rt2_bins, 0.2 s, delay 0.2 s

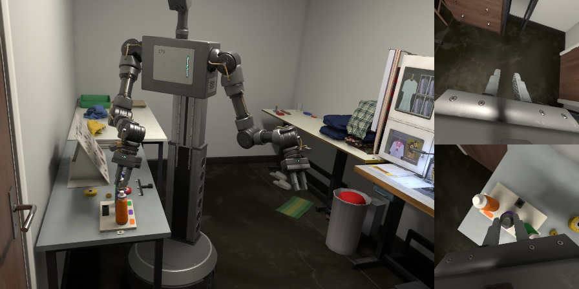R 588 15 151, 39 -3 -92, -9 -100 0, 28. L 329 701 186, 49 41 -77, 64 -77 0, 28. Base. Camera 1634 732 750, -91 -28 -31, -33 94 9

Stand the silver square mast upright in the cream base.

0 121 127 142 128 128 128 190 128 128 128 128 128 128 191 128 128 128
